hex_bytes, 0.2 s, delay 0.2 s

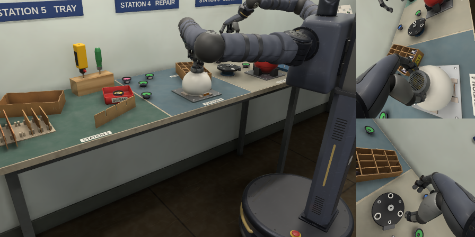R 277 330 1625, 0 100 0, -84 0 55, 57, tips 15 10 125, 24 83 126, 6 83 125, -10 40 66, -21 39 60. L 89 397 1314, 0 100 0, -37 0 -93, 52, tips 16 -13 124, 24 -80 125, 6 -80 125, -10 -42 56, -22 -42 51. Base. Camera 522, 0 45 90, 100 -1 0

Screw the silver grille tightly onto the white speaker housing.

80080080080080080065F8008008008008008008008008008008008008008008008067FE7FB80D80DAFC9B17FC84481380C7E48047FF7DD80B8067F27F7800800800800800800
